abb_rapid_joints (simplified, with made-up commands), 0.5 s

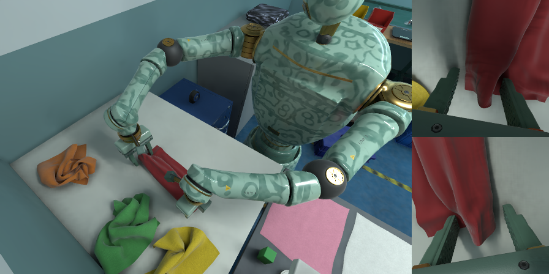R joints 105 34 -104 61 129 -90 -41, 654 -268 794, -1 10 -99, 100 6 -1, 57. L joints 94 0 -79 49 110 -103 -7, 637 -7 794, 1 -11 -99, -100 -5 0, 53. Torso joints 190. Base. Camera 761 140 1405, -45 -41 -79, -71 71 4
T_ROB_R: MoveAbsJ [105.3,33.7,-103.6,61.1,129.1,-90.5,-41.3], v10, fine, tool0;
T_ROB_R: g_MoveTo 56.7;
T_ROB_L: MoveAbsJ [93.5,0.0,-78.8,49.4,109.8,-102.9,-6.8], v10, fine, tool0;
T_ROB_L: g_MoveTo 52.7;
Set_torso [190.5];
Set_base [0.0,0.0,0.0];

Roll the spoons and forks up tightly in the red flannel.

T_ROB_R: MoveAbsJ [105.6,35.5,-103.9,64.9,128.3,-89.9,-39.6], v40, fine, tool0;
T_ROB_R: g_MoveTo 35.7;
T_ROB_L: MoveAbsJ [93.1,1.5,-79.2,53.3,110.0,-103.2,-4.3], v40, fine, tool0;
T_ROB_L: g_MoveTo 32.6;
